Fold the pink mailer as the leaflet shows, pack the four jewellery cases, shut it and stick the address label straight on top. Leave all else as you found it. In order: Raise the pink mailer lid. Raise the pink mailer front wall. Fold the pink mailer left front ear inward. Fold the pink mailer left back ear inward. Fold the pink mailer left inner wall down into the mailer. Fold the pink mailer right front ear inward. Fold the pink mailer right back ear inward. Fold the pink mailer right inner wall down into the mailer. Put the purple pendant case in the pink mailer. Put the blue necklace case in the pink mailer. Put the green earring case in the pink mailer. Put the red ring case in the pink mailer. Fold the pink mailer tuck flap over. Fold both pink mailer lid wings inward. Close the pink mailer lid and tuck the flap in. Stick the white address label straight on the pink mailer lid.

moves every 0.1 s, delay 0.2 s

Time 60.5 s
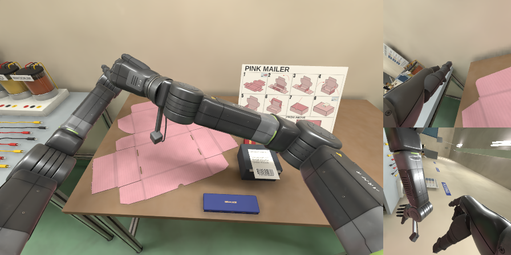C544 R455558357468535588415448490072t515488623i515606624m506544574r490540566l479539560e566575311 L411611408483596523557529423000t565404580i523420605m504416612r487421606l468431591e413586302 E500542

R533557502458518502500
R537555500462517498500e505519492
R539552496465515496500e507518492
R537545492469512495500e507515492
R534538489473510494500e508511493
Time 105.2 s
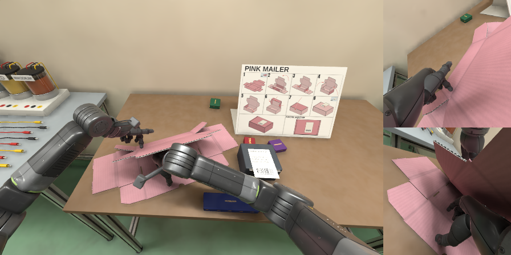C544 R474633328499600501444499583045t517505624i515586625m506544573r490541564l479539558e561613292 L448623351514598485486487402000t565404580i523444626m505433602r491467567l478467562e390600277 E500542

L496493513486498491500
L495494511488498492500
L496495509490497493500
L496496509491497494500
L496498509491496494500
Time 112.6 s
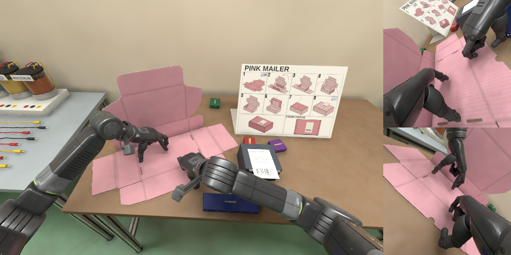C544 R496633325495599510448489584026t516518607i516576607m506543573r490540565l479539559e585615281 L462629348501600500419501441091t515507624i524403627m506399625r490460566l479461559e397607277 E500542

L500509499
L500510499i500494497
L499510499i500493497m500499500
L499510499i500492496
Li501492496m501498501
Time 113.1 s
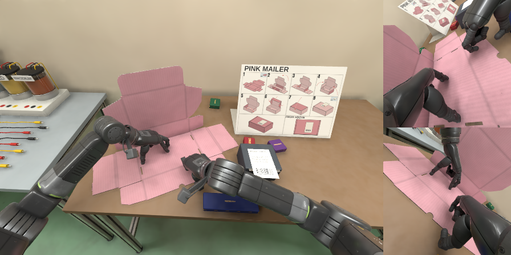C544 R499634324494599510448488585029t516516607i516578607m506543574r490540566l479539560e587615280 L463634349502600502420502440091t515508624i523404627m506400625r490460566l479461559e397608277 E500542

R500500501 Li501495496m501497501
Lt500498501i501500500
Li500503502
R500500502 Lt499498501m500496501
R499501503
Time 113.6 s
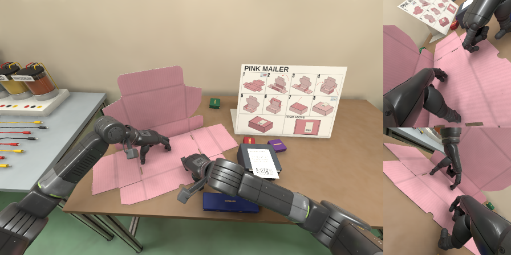C544 R499634324494599510448488585029t516516607i516578607m506543574r490540566l479539560e587615280 L463634349501600502420502440096t515509624i524395623m507400625r490460566l479461559e397608277 E500542

L499510498498501501500t499498501
Lm500495501
hold
hold
R494501498
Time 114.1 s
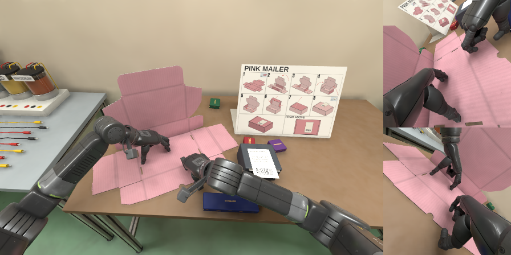C544 R499634325494599510448488585029t516516607i516578607m506543574r490540566l479539560e587615280 L463634349501600502419503441093t515508624i524399625m506400625r490460566l479461559e397608277 E500542

R488503495 Lt499498500m500495501
R488509495
R493513499
R498516502
R500515502
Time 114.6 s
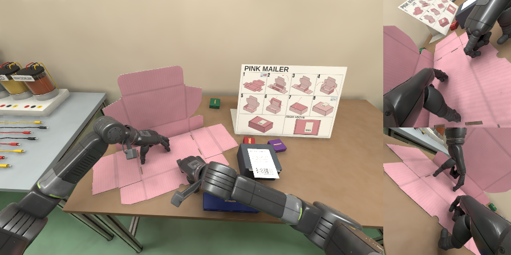C544 R495636323494599510448488585029t516516607i516578607m506543574r490540566l479539560e584616280 L463634349502600502419503441094t515508624i524399625m506399626r490460566l479461559e397608277 E500542

R501514502500500500500 Lm501495500
R501514503
Rt502498501
hold
hold
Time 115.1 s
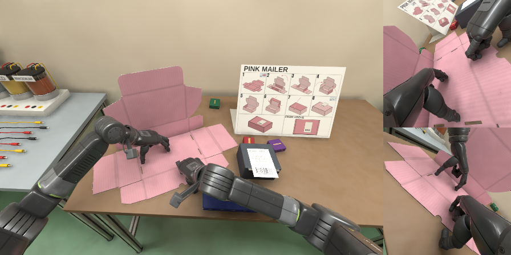C544 R494638324494599510448488585028t515517606i516578607m506543574r490540566l479539560e583617280 L463634350501600502420502441093t514507624i524399625m506399625r490460566l479461559e397608278 E500542

R500514504t502498501 Lm502495500
R500514506 Lt500499501
R499514508
R498514511
R497514513
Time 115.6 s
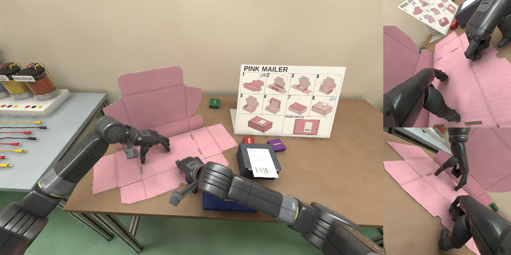C544 R494638325495599509448489585030t516515607i516578607m506543574r490540566l479539560e582617281 L463634350501600502420502441094t514507624i524399625m506398625r490460566l479461559e397608278 E500542

R497514513 Lt501499500
R499512510 Lm501497500
R499509509t501502500
R499505508t500503499 Lm501498501
R498501508t499504499 Lt502498501m501499501
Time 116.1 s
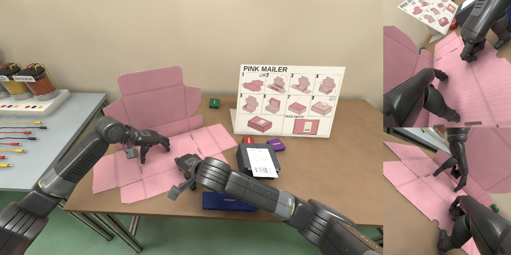C543 R493638328495599509448490585033t518513608i516578607m506543574r490540566l479539560e580616283 L463634351501600502420502441095t514508624i524399625m506397625r490460566l479461559e397608279 E500542

R498496507502500501500t498504499
R498490506t498505499 Lm501503501
R498484506500500500500 Li500501501m500501501
R497481507499500499500t498505498 Lt502493502i500503501m500504501r500500499
R495481511497500498500e490487518 Lt502487502i499506501m500507501r500500497l500500498
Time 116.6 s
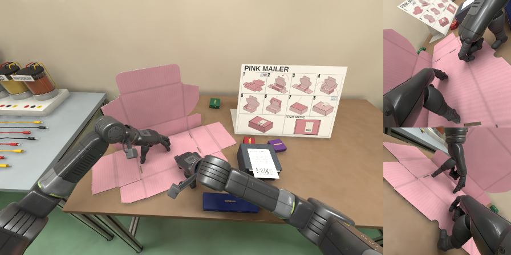C544 R493636328495599510448489585031t517514608i516578607m506543574r490540566l479539560e580616282 L463634350501600502419502441096t514509624i524399625m506394625r490460566l479461559e397608277 E500542

R494481514497500498500t499505497 Lt502481503i499509501m501511501l501500497
R493482518497500498500t500505497 Lt503479503i499508501m501512501r500500497
R492484519497500499500 Lt504484503i500504501m500509501r500500497l501499497
R491487520497500499500t501504497 Lt504490502i501500501m500504501r500500497
R491489520 Lt505496501i501498500m500500501r500500497l500500498
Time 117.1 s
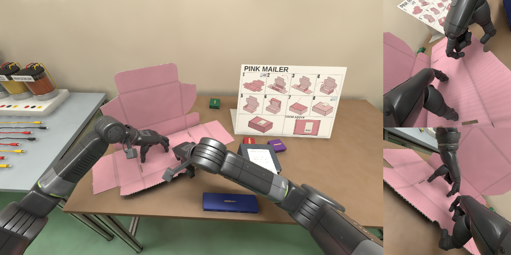C544 R491628333498600505447495585029t515516607i516578607m506543574r490540566l479539560e576611290 L463634350501600502419502441084t510503625i523406626m506402625r490460563l479461556e397608278 E500542

R491492520 Lt505499500i501497499m501499500r500500497l500500498
R493497517 Lt505500500i501497499m501498500r500499498l500499499
R497502505 Lt506501500i500496499m502497500l500499500
R502507492t502502499 Lt506501501r499499501l500499501
R505512484501500501500t502501499 Lr499499502l500500502
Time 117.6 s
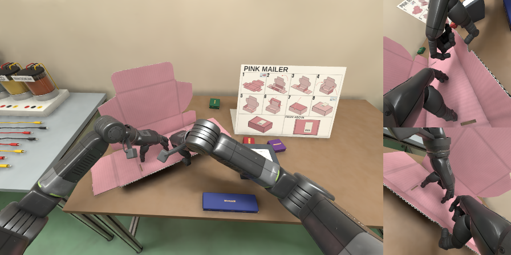C544 R488623340499600503447497585028t515518606i516578607m506543574r490540566l479539560e571607296 L462634350500600502419502441086t508504624i523403626m505402625r491460559l479460553e397608278 E500542

R506512481502500502500 Lt506501501r500500503l500501502
R507511479503500502500t502499499 Lt506501500i500499500m501496501r500500503l500501502
R509507478504500502500t501498500 Ll501501502
R510500477t500497501 Lr500500502
R510493478t499497501 Lt505502500l500500502
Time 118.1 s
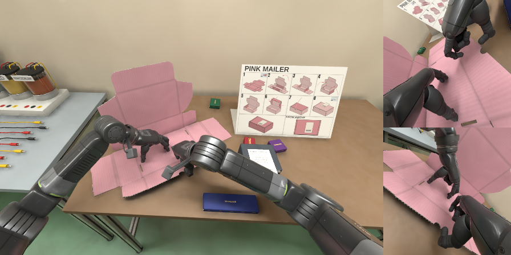C544 R491628332497600505447494585026t517519606i516578607m506543574r490540566l479539560e576611289 L463634350501600502419502441088t510505625i523400626m506403625r490459562l478460556e398608277 E500542

R506492486 Ll500500501
Lr500500501
R501499500500500500500
Li500499500
hold
Rt500500501i500501502m500500501 Ll500500501
Rt501496508i500507511m499501512
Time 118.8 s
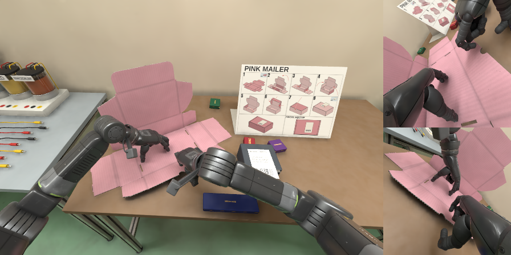C544 R494626324496600508447491585029t516516607i516578607m506543574r490540566l479539560e580613286 L463634350501600502419502441089t510505624i523399626m506403625r490459564l479461558e398608277 E500542

Rt502487515i502517517m498513534
Rt498478515i504523513m499544547
Rt498478508i507518505m501557536
Ri506508500m502545515
Rt499493499i504502500m502525502
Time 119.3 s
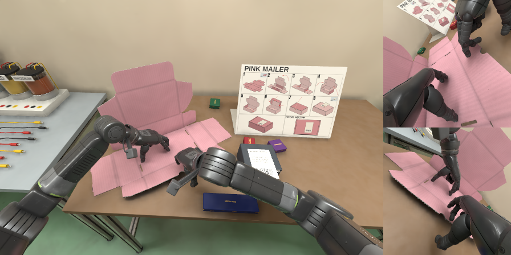C544 R494626324496600508447491585072t516498624i519601625m504570619r490540566l479539560e580613286 L463634350501600502419502441089t509505624i523399626m506403625r490459564l478461559e398608277 E500542

Ri501501500m500509499
hold
R507504505501500504500t500507501i500491501m500494499
R518512514502499511500t500513502i500488501m500488500
R525518522504498517500t500515501i500489500m500487500
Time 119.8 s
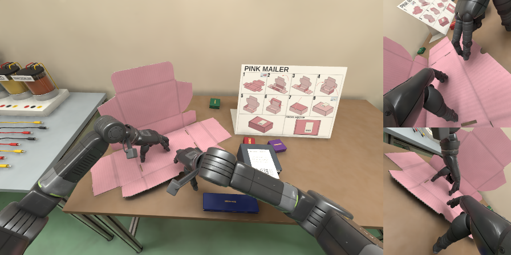C544 R494626324496600508447491585096t515488623i524605624m506605625r490540566l479539560e580613286 L463634350501600502419502441089t510505624i523399626m506403625r490459564l478461559e398608277 E500542

R525520527505497518500i500489500m500487501e544499467
R515517527506498514500i500488500m500488500
R502514527505499509500i500488500m500488500
R495520523504500504500t495509499i500489500m500488500
Rt492517501i500488500m500488500
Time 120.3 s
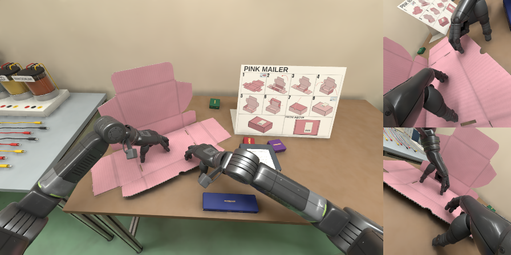C544 R501631336472595514449473582076t522493624i523584625m506585625r490540566l479539560e595613276 L463634350501600503419502441090t509505624i523399626m505402625r490459564l478461559e397608278 E500542

Rt491517501i500495500m500495500
Ri500495500m500495500
Ri500497500m500497500
hold
Rt490516501
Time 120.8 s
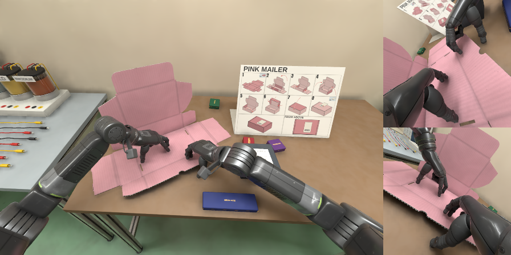C543 R501631340471595512448474582064t525493623i524572626m506572625r490540566l479539560e594612279 L463634351501600503419502441092t510507624i523399626m505401625r490459564l478461559e397608279 E500542

Rt490508501
Rt491516502i500495499m500495498r500500499l500500499 L499501503500500500500
Rt492529501i499489497m500489496r500500497l501500497
Rt493540500i498485496m500486495
R499519504i499490497r500500497l501501497
Rt492535499i500496499m500496499r500500497l501500497
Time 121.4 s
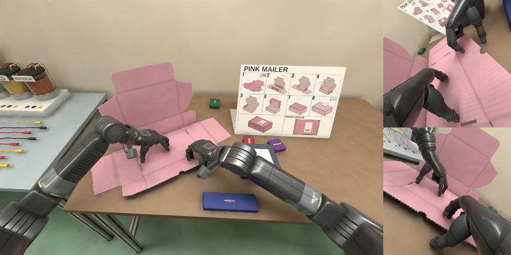C544 R501631340471595512448474582054t525493624i523562623m506562623r490540564l479539558e594612278 L463634351501600503419502441093t512507624i523399626m506400625r490459564l478461559e397608278 E500542

Rt493509499i500503501m500502501r500500497l500500498 L499501502
Rt494515496i500496500m499493501r500500497l500500498 L500501501500500500500
Rt494517496i499490499m499489500r500501498l500501498
Rt495518496r500501498
Rt495520496i499491498m500489499l500501499
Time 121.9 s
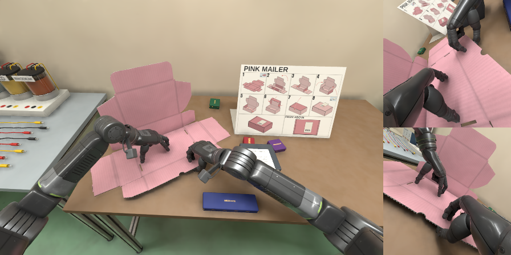C544 R500632340470594517449469580021t522520624i522555622m506558620r490540559l479540554e594613276 L463634350501600503419502441093t513507624i523399626m506399626r490459564l478461559e397608278 E500542

R500510503497501498500t496522495r500501499l500501499 Lm500499500r500500501
R498504506494500497500t496523495i499492497 Lt502501500i500498500m500498500
R496498509491500496500t496525494i498492496m499490497r499501499 Lt502503500i500497499m500497500l501500501
R495493511489500495500
R494492513488500494500t498524494i498493496m499490496 Lt502503499m500498499
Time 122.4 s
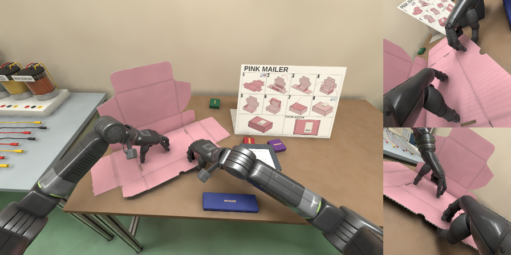C544 R500631341470594517449469581017t521519624i523550623m506554621r490541558l478541552e594613276 L463634350501600503419502441095t513508624i523398626m506398626r490459565l478461559e397608278 E500542

R493491515487500494500t500526492i498488496m499482494r500501500 Lm500499500
R491492517488500494500i498486495m499481492 Lt502501500r500501501
R490494518488500493500t501523493i497485495m498480491r500501499 L500500500
R490498519488500493500t502525492i497485494m498480489l500500499
R490501519488500494500t502528490i496485493m498481490
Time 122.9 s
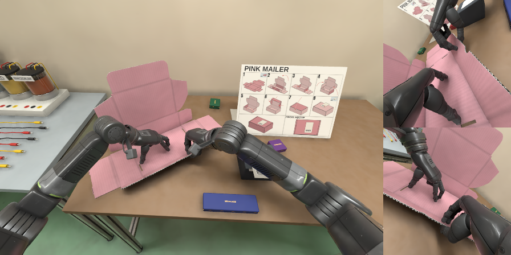C544 R497625347478598500447488584001t518530621i521544622m505548623r490542557l478541552e587607288 L463634350501600503419502441096t515511623i523398626m506395625r490460566l479461560e397608277 E500542

R490505519488500494500t503532488 Lt501499500
R491509518489500494500t503535486i496489494m498487492
R497510508496501498500 Lm500501500
R504510497506502503500t504537484i497492495l500501500 Lt500494502i500501500m500503500r500500499l500500499
R508509489508502504500t502536485i496490494 Lt499492502i500502500m500504500r500500497l500500497
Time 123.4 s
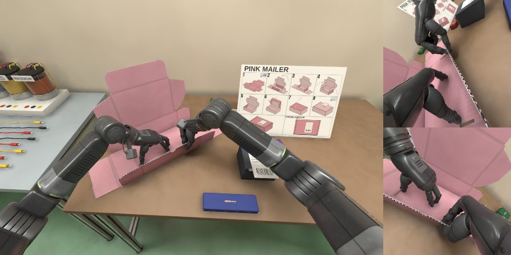C544 R492624356486598483447507584000t517527623i521539621m505540621r490543557l478541551e575599300 L463634350501600503419502441096t516511623i523398626m506395625r490460566l479461560e397608277 E500542

R508508488 Lt499494502i501500500m500503500
R506507491 Lt500497501i501496499r500500497l500500497
R504507493t502534486m498485490r500500499 Lt500499500m500499500r500499498l500499498
Lt499500500i500496499m500498500
R502507496 Lt499500500
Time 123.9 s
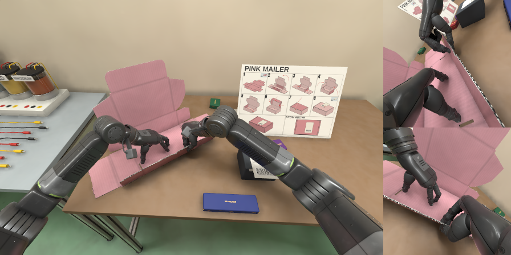C544 R495624352481598493448496585000t517529623i522541622m506544623r490543556l478542551e580602295 L463634350501600503419502441093t516508624i524400626m507399625r490460563l479461556e398608277 E500542

R502509497 Lt499500500r500500501l500500501
R502513498 Lt499501500i500499500
R501516498 Ll500501502
R501519499t502534485m498486491 Lt499502500m500499500r500500502l500500502
R501522499 Lt499503499i500498499
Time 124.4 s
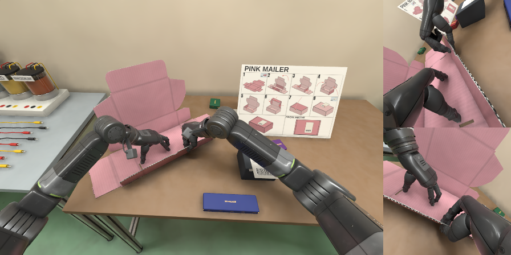C544 R494624352480598493448495585000t517529623i521541622m506543623r490543556l478542551e580603295 L463634350501600503419502441096t516508624i524397625m507397625r490460563l478460556e398608277 E500542

R501525499 Lt500503499m500499500r500500502l500500502
L500500500499500500500r500500502
L500499499498500500500
R502524499 L501494500498500500500
L501488501t500499500l501500500
